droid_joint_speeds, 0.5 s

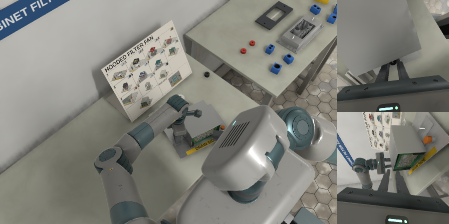R joints -58 35 9 122 -22 23 -34, 298 -314 121, 84 51 -19, -26 7 -96, 21. L joints 57 -14 -94 72 -122 84 -34, 444 -233 23, 0 -1 -100, -83 55 0, 24. Torso joints 922. Camera 16 247 1273, 37 -37 -85, -72 -70 -1

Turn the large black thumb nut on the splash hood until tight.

[0.00, 0.00, 0.00, 0.00, 0.00, 0.00, 0.00, 0.84, -0.09, 0.00, 0.12, -0.01, -0.12, 0.09, 0.74, 0.72, 0.002]
